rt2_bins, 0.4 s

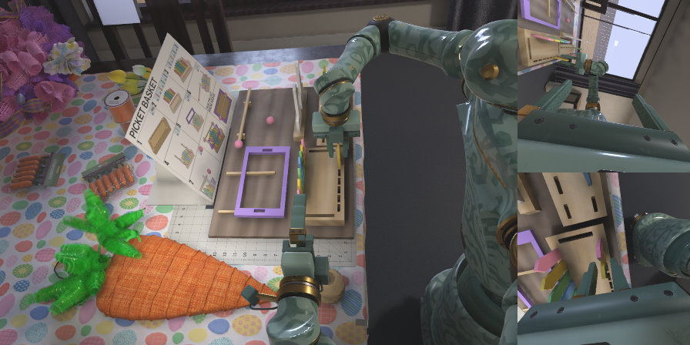R 438 -208 88, 0 0 -100, -100 0 0, 24. L 484 159 304, 0 -100 0, 1 0 100, 110. Base. Camera 390 654 1011, 20 -64 -74, -98 -11 -16

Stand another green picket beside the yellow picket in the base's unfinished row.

0 128 127 150 128 128 128 198 128 128 128 128 128 128 0 128 128 128
